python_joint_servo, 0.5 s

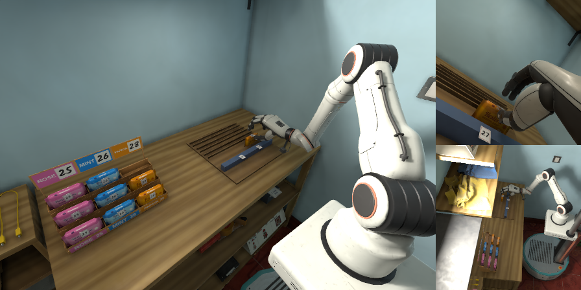R joints 40 49 110 -28 -82 39, 695 -252 911, 71 9 -70, 69 9 72, 36, tips 22 38 176, 33 94 178, 9 95 178, -14 57 93, -31 55 85. Torso joints 579. Base. Camera 56 459 1493, 65 -48 -59, -57 -82 4
arm.servo_j([0.703, 0.862, 1.920, -0.487, -1.433, 0.687])
arm.gripper.move(0.036)
arm.move_thumb(0.022, 0.038, 0.176)
arm.move_index(0.033, 0.094, 0.178)
arm.move_middle(0.009, 0.095, 0.178)
arm.move_ring(-0.014, 0.057, 0.093)
arm.move_little(-0.031, 0.055, 0.085)
torso.move(0.579)
base.move(0.000, 0.000, 0.000)

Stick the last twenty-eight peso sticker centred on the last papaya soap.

arm.servo_j([0.618, 0.740, 1.845, -0.925, -0.822, 0.803])
arm.gripper.move(0.037)
arm.move_thumb(0.022, 0.037, 0.177)
arm.move_middle(0.009, 0.096, 0.178)
arm.move_ring(-0.014, 0.056, 0.093)
arm.move_little(-0.030, 0.055, 0.085)
